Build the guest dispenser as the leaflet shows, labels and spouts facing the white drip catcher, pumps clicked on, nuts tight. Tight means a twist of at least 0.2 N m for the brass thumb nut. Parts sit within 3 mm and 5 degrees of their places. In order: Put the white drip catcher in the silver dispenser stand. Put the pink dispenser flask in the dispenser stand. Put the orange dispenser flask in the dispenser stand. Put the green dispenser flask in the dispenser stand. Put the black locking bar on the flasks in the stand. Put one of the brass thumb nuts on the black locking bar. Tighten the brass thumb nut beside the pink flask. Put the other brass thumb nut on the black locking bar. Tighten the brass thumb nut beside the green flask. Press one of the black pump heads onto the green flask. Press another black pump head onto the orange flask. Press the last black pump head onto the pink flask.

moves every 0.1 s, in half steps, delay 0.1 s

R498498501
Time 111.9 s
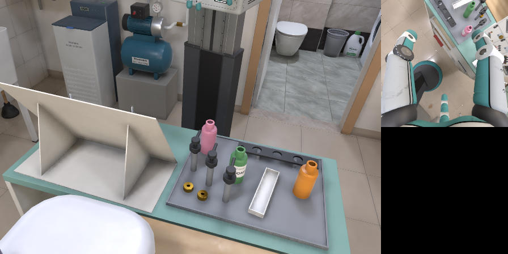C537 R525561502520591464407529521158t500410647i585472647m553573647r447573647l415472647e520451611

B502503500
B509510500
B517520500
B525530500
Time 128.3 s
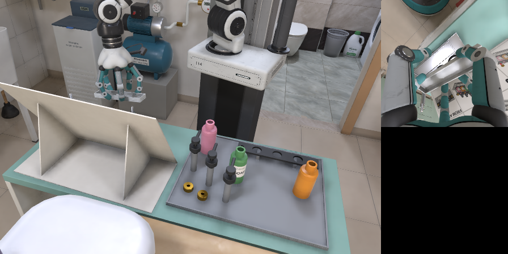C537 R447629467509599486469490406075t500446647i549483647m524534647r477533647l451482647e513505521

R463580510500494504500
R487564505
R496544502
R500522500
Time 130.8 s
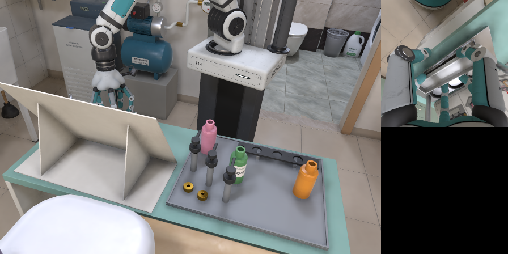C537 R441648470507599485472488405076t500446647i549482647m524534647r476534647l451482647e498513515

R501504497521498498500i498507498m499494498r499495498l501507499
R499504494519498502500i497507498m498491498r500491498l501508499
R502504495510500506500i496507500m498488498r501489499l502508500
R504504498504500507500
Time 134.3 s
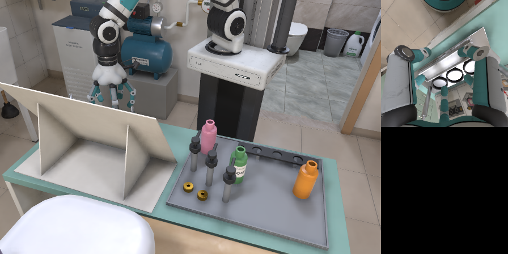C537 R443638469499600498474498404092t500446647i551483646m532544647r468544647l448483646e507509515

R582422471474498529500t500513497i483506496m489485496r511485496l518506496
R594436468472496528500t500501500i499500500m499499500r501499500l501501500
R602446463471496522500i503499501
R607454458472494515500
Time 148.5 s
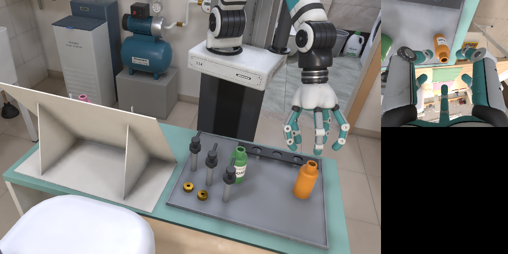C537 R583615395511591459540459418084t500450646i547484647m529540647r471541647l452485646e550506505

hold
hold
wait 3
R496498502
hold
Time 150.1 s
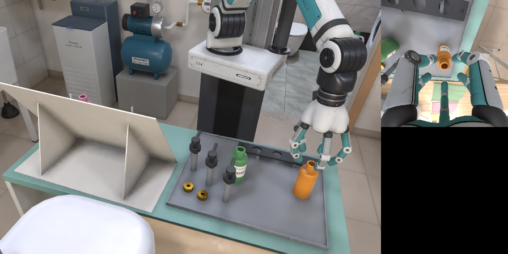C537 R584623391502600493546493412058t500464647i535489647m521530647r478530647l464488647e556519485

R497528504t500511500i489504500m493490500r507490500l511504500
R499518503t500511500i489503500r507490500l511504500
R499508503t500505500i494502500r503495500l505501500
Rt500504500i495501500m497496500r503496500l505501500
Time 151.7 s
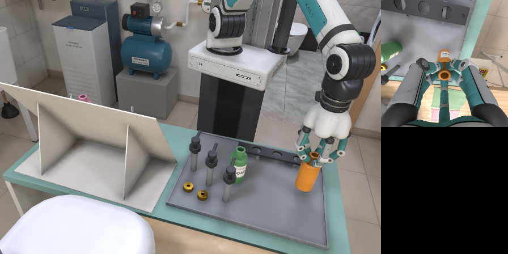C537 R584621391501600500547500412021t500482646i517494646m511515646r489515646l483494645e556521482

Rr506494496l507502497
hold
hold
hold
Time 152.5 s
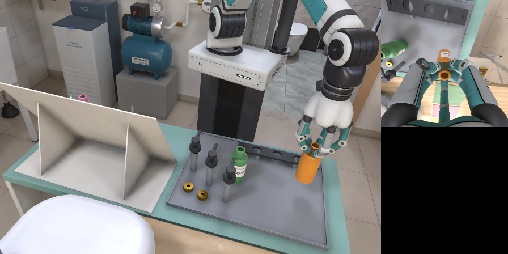C537 R581613391501600500547500412021t500482646i518494646m511515646r489515646l483494646e555518485

R379440522500496500500
R372452526500494500500
R370464531501492502500i491503495m494492495r507493495l507502496
R368472536501492502500t500508496i490503495m493491494r507492495l509502496
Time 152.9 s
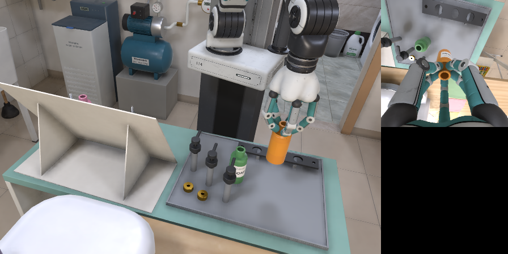C537 R558601394501600499550499413021t500482646i518494646m511515646r489515646l483494646e545512493

R368476541501492502500i489504494m492490494r508491494l510503495
R369480543501492502500t500509495m492490493
R369484547501492502500
R371488551501494502500i489503494
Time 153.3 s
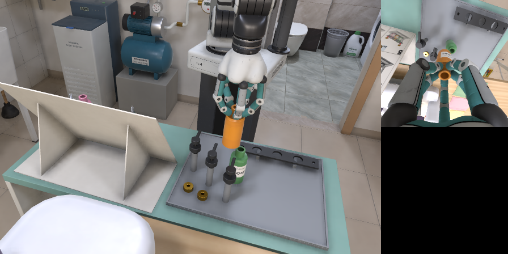C537 R530596402501600500555499416021t500482646i518494646m511515646r489515646l483494645e537507501

R371492555501494502500
R372494557501492502500i487503493m492489492r509490493l511503494
R374498561501492502500t500509495
R376502564501494502500
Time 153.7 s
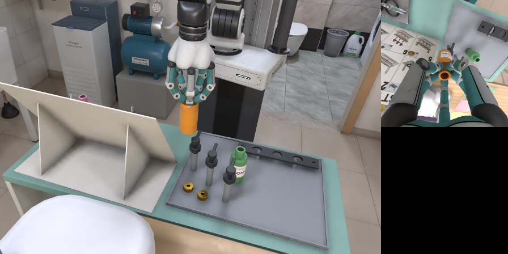C537 R502595413501600500559500420021t500482646i517494646m511515646r489515646l483494645e530505507

R377506568503494501500t500510495i487504493m491488493r510490493
R378508569503492501500i486504492m490488492r510489492l512504493
R382514572501492502500t500511494l513504493
R385518575500492500500l512504493
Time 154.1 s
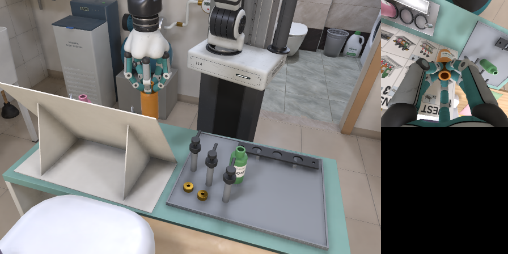C537 R472596428501600501564500423021t500482646i517494646m511515646r489515646l483494645e522505511

R387524578500494500500
R390532579501494502500
R397546580501494502500
R409560576
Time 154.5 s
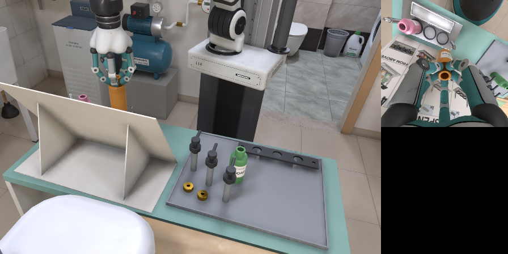C537 R451601442501600501568500426021t500482645i517494646m511515646r489515646l483495645e516506512

R437574557501498502500
R466582535
R489568514
R497546504
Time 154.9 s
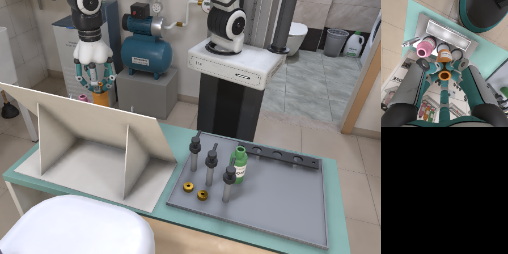C537 R437617454501600502569500428021t500482645i517494646m511515646r489515646l483495645e507510511

R503522501
Rt500507496i491503495m493491494r507493495l508501496
hold
hold
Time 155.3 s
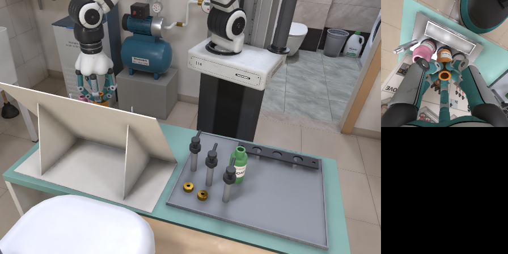C537 R437623454501600502569501428021t500482646i517494646m511515646r489515646l483494645e505511510

Rt500508496i490503495r508492495l508502496
Ri489504494m492490493r508492494l509503495
Rt500509495r508491494
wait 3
Ri488503494m491489493r509491494l510502495
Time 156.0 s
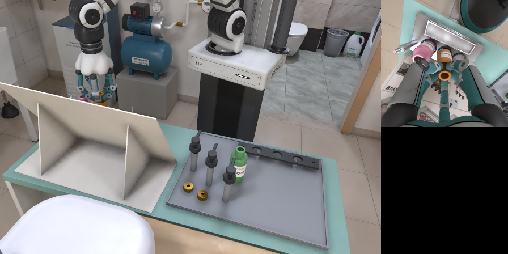C537 R437623454501600502569501428021t500482645i518494646m511515646r489515646l483494645e505511510

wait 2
R503508501497500499500r509491493l510503495
R503516501497502499500
R501524502497502499500
R501526502
R501518502
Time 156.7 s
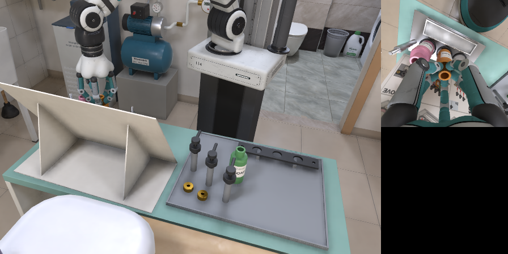C537 R437626454501600500568499427021t500482645i518494646m511515646r489515646l483494645e504512509

R501506502
R501500502
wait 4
Rt500505498i494502497m495494497r505495497l505501498
Rt500501500i499500500m500499500r500499500l501500500
R501498502t500499500i501500500m500501500r500501500l499500500
Rm500501500r500501500
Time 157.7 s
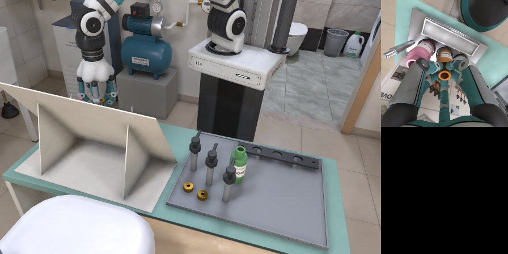C537 R437629454501600500568499427023t500481646i518494646m512516647r488515646l482494646e503512509

Rt500499499i501500499m500501499r500501499l499500499
Rm501501499
Rt500495500i505498500m503504500r497504500l495498500
R499496503t500491501i509497500m506508500r494508500l491497501
R502480504t500488501i511496501m507510501r493510501l488496501
R507460501498502501500t500489501i511497501m506509501r493509501l489497501
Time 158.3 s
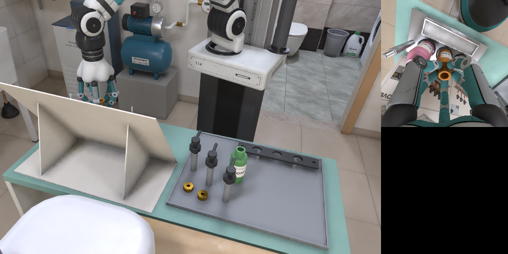C537 R437629454501600500568499427033t500475646i523492646m515520646r486520646l477492645e503512509

R531448491493510508500l492498501
R559446479485520514500i504499500m502503500
R581456470474534520500
R591470467464548521500r500501500
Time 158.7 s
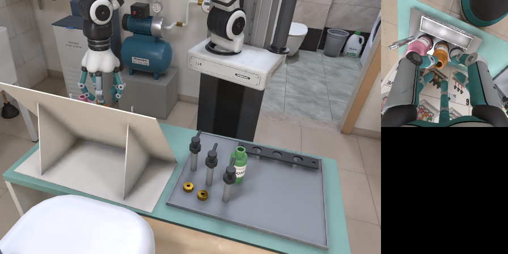C537 R443620451495600495563499422055t500465647i533489647m521528647r479528647l467489647e512507514

R593482466455558517500
R589486468449560510500
R583492469450558499500
R579494470452554489500
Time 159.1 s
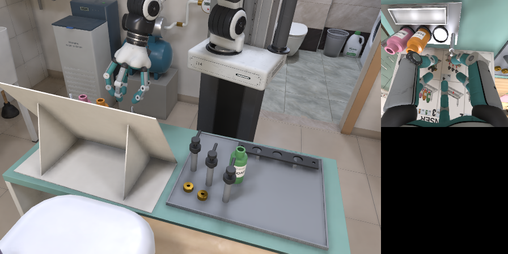C537 R464614442474591467525474407056t500464647i534489647m521529647r479529647l466489647e533499530

R580496468456552480500
R585496465462552470500
R589496463469554462500
R593498461474554455500
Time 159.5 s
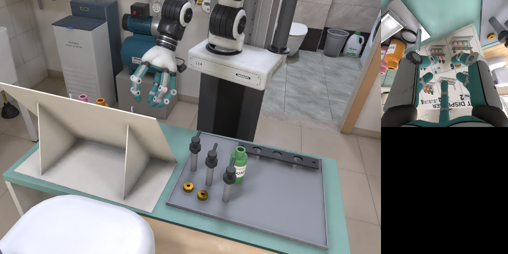C537 R479614436472584453488448415056t500464647i534489647m521529647r479529647l466489647e538499535

R593500459477556451500
R595500458478556448500
R597500457479558446500
R600502458482558444500
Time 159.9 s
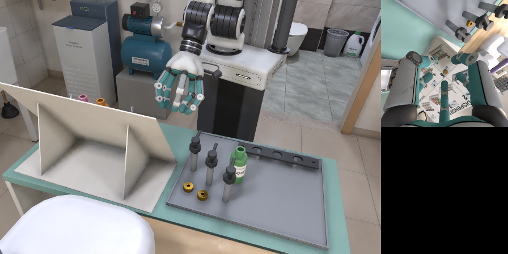C537 R502613426481583448434450444056t500464647i534489647m521529647r479529647l466489647e539499535

R600504458485558445500
R599504456488558446500
R599504456490552446500
R598504459494540454500
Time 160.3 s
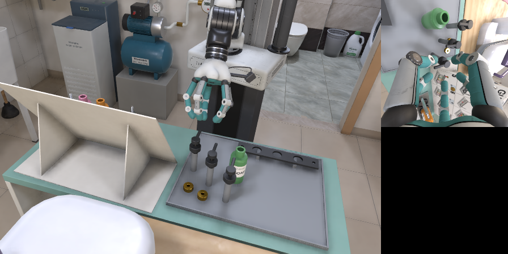C537 R520614418489583446406474479056t500464647i534489647m521529647r479529647l466489647e539499531

R588504461498528465500
R567504472500516478500
R541502483501506488500
R517500494
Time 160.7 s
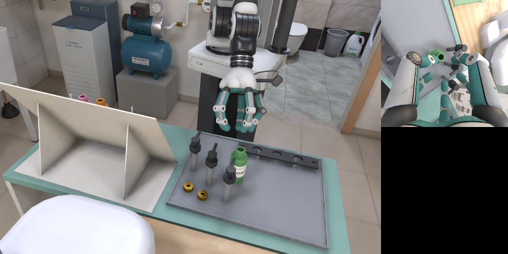C537 R539615410498584445400499502056t500464647i534489647m521529647r479529647l466489647e540500525

hold
R499498503
hold
R499498503499500498500
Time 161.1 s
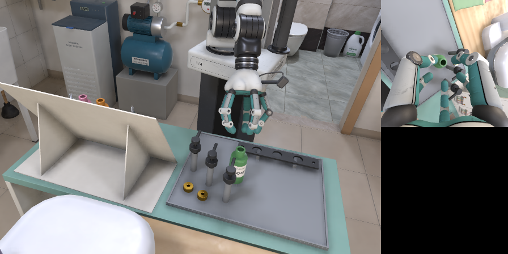C537 R541616409500584445400501502056t500464647i534489647m521529647r479529647l466489647e540500523

hold
hold
hold
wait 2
R496498502
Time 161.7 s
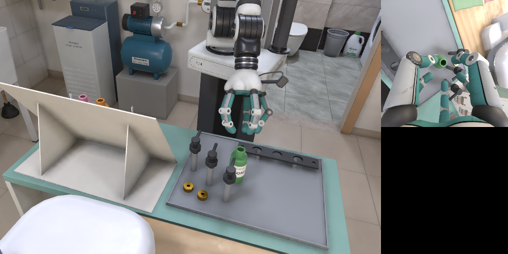C537 R541616409500584445400502502056t500464647i534489647m521529647r479529647l466489647e540500524

hold
hold
hold
R499504494512500501500t500503500i497501500m498497500r502497500l503501500
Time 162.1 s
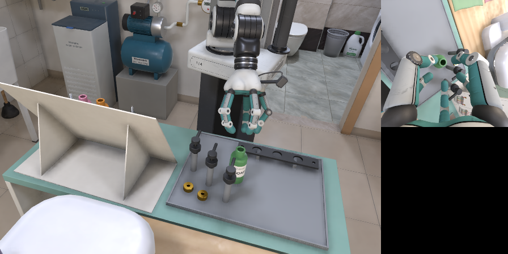C537 R541616409500584445400502502056t500464647i534489647m521529647r479529647l466489647e540500523

R497510486525500501500t500505500i495501500m497496500r503495500l505501500
R497516477540500500500t500505500m497496500r503495500l505501500
R496518475551500498500t500505500i495501500m497496500r503495500l505501500
R497520477556498500500t500505500i495502500m497496500r503496500l505502500
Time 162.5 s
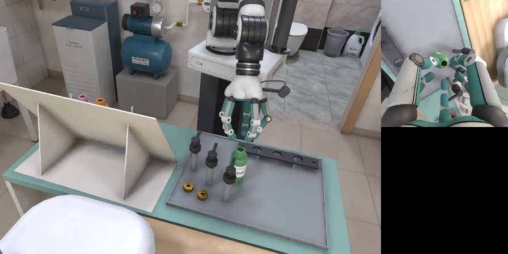C537 R541619406500594465400501503046t500469647i530490647m518525647r482525647l470490647e540502515

R498522479552498500500t500502500i498501500m499498500r501499500l502501500
R499526485538500500500t500507497i491503496m494492496r506492496l509503496
R499530494522502500500t500501500i499500500m499498500r501499500l502501500
R500530500511500499500t500503499i496502498m497496498r503496498l505502498
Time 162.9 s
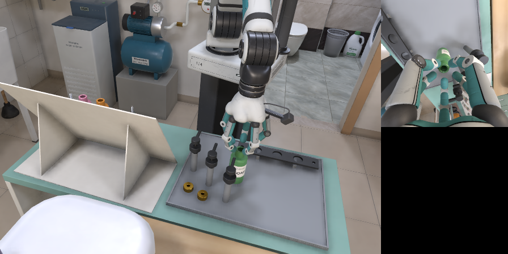C537 R540624402499600497400500502033t500476645i523492645m514520645r486519645l477493645e540510495

R499524503t500507497i491503496m494492496r506492495l510503496
R499514503t500499501i501500501m501502501r499502501l498499501
hold
Rt500495502i506498503m504506503r495507503l493498503
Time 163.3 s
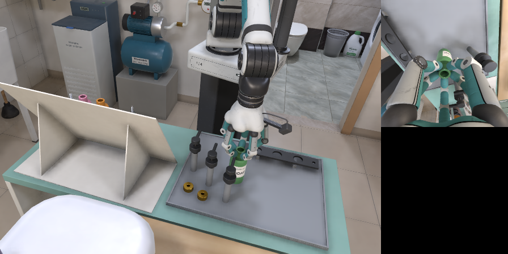C537 R540629402500600500400500502028t500477645i521493645m513517645r488517645l480493645e540513490

Rr498503501l497499501
Rm501501500
Ri500500501
hold
Ri499500500
Rt500501500i497501499m499499500r501499500l502500500
R499500503t500504500i494502499m498497500r503496500l505501500
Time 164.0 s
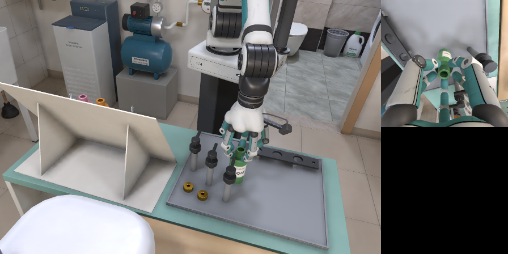C537 R540629402500600500400500502037t500474646i525492647m516521646r485521646l475492647e540513490

Rt500504500l505502500
R499500503t500504500i495501500m497496500r503496500l505502500
R499500503t500504500i497501500m497496500r503496500
Rt500501500i500501500m499498500r501499500l501500500
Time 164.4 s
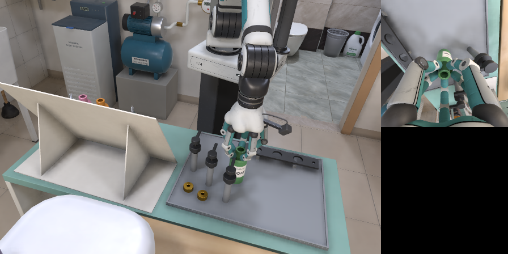C537 R540629402500600500400500502027t500479646i519494647m513518646r488517647l480493647e540514489

Rt500504498i493503496m496494496r504494496l508503496
Rt500509495i486504492m492490493r508489492l515505492
Rt500511494i483505490m491488491r510486490l517506490
Rt500512493i481506488m490486490r511485489l519506488
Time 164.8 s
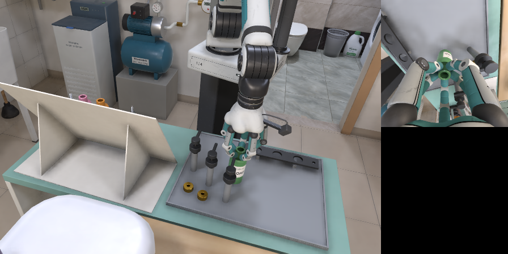C537 R540630402500600500400500502021t500482645i517494646m511515645r490515645l482494646e540514489

Rt500512493i480507487m490485489r511484488l520507487
R500492504t500513493i479507487m489484489r512483488l521507487
R499482503t500513492i478508486m488483488r512482487l522507485
R499466503t500514492
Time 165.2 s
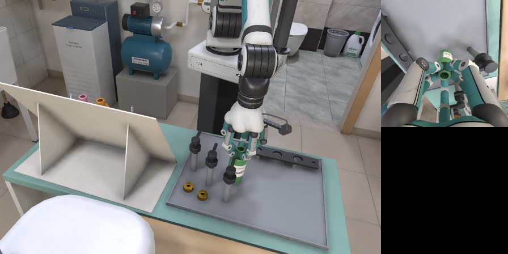C537 R540628402500600500400500502020t500482645i517494645m510514644r490515645l483494645e540513490

R499452503t500510494i482507489m491487491r509486490l518506489
R499452503r509485490
R499460503
R501476502t500511494r510485490
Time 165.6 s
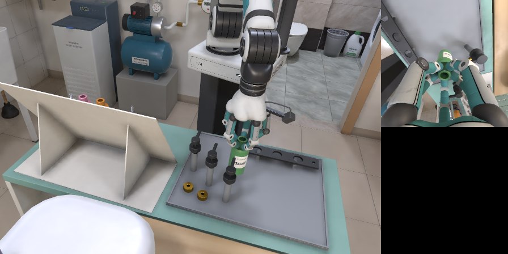C537 R540619402500600500400500502020t500482645i517494645m510515644r490515645l483494645e540511494

R499490503i481507488m491486490l519507488
hold
R499498503
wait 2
R499476503
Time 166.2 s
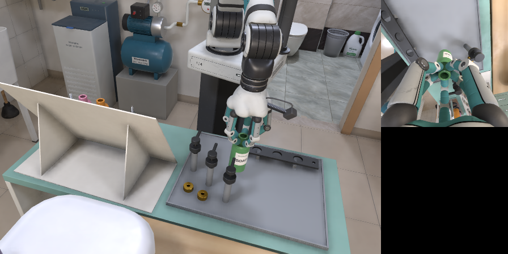C537 R541618402500600500400500502020t500482645i517494645m510515644r490515645l483494645e540511494

R496452506
R488422520500492500500
R476406537500480500500
R460408557500460500500i481508488
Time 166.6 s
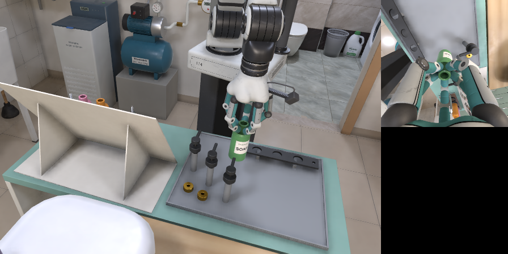C537 R538604405500600500400500495020t500482645i517494645m510515644r490515645l483494645e539507502

R446426570500440500500t500513492i479509485m489483488r511482487l522508485
R437442575501428502500t500515491i476510483m488481486r513480485l524509483
R430454574501422502500t500517489i473511480m486479483r515478482l527510480
R424462571501420502500r515477482
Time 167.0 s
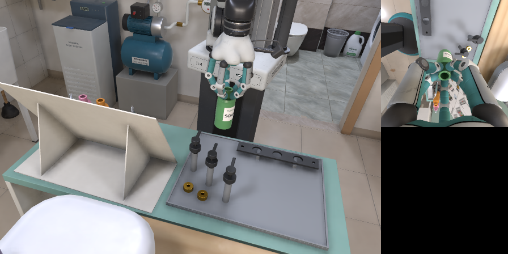C537 R527592418500600499411499455019t500483644i517495645m510515644r490515645l483494645e538502515

R420468568501420502500m486478483
R417474565504420503500t500518489i473511479m486477482r515476481l528510479
R413480563504420503500i472511479m485477481r516476480l529510478
R409484558503422501500i472511478
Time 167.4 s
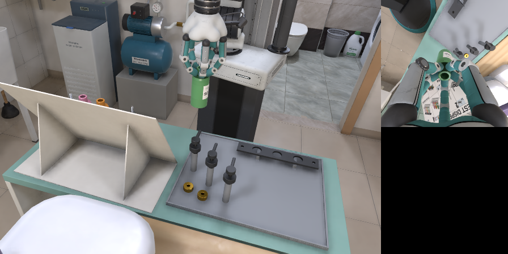C537 R510586432499600499451499413019t500483644i517495645m510515644r490515645l483494645e537500527

R404490554501422502500
R401494549502420504500
R399498545504420503500
R398504537504420503500
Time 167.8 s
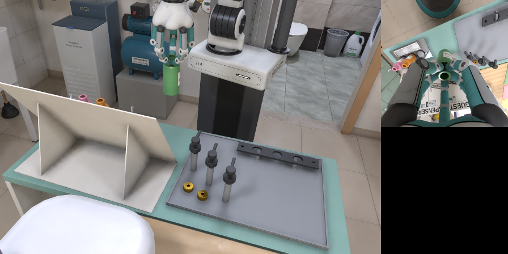C537 R490584442499600499507500400019t500483644i516495645m510515644r490515645l483494645e536499531

R396512533503420501500
R397520528503420501500i472511479m486477481l528511478
R396530522503424501500
R397548515501432502500
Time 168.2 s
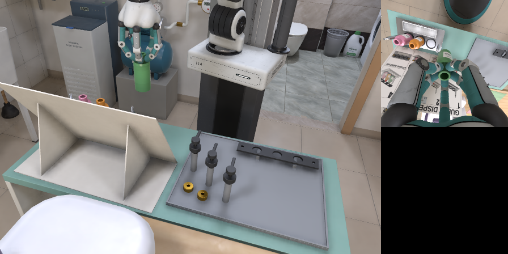C537 R469587448499600501561501421019t500483644i516495645m510515644r490515645l483494645e531500527

R404570511501444502500
R436596506502466504500
R468612503501486502500
R491608500499496503500
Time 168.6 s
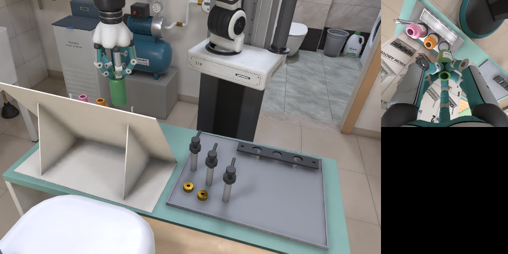C537 R452604450499600501584502445019t500483644i517495645m510515644r490515645l483494645e520503518

R499592503
R502566504
R501544502
R500520500i472512478r515475480l528512478
